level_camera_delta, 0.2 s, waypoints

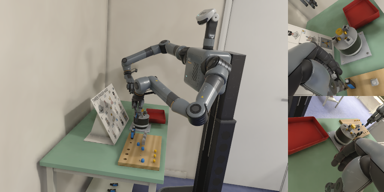R -65 508 1810, 1 100 0, 36 0 -93, 36, tips 17 20 123, 26 73 125, 6 73 124, -13 40 66. L 8 502 1315, 1 100 -9, 21 -9 -97, 12, tips 16 -32 123, 25 -60 125, 6 -61 124, -13 -42 57. Base. Camera 679, 2 29 96, 100 -8 0

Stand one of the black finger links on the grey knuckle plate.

R500500500500500500499t500500500i500500500m500500500r500500500 L511495532498537499488t503475489i499515495m500512495r500501501 B500500500
